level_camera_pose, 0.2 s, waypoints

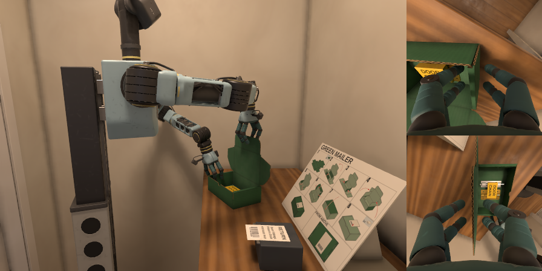R 201 221 1051, 6 100 3, -90 6 -44, 30, tips 19 -23 131, 19 23 131, -19 23 131, -19 -23 131. L 56 422 1122, 31 95 -4, -39 17 90, 34, tips 19 25 131, 19 -25 131, -19 -25 131, -19 25 131. Base. Camera 1260, 0 19 98, 100 1 0
R550555513506600503410506456030t500500500i500500500m500500500r500500500 L514605530531595496461517590034t500500500i500500500m500500500r500500500 B500500500

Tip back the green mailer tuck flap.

R550555513506600503411507456030 L514605531531595496461516590034t500499500
